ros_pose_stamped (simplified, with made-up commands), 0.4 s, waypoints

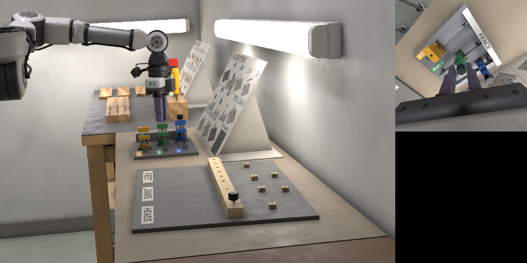R 619 352 100, 0 0 -100, 43 90 0, 22. Base. Camera 511 -1314 404, 12 97 -21, 99 -14 -5
pose: {position: {x: 0.6189, y: 0.3516, z: 0.1005}, orientation: {x: -0.223, y: -0.975, z: 0.001, w: 0.001}}
gripper: {position: 0.0221}
base: {forward: 0.0000, left: 0.0000, turn_left: 0.000}

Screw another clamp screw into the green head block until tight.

pose: {position: {x: 0.6191, y: 0.3514, z: 0.1013}, orientation: {x: -0.219, y: -0.976, z: 0.001, w: 0.001}}
gripper: {position: 0.0191}
base: {forward: 0.0001, left: 0.0000, turn_left: 0.000}
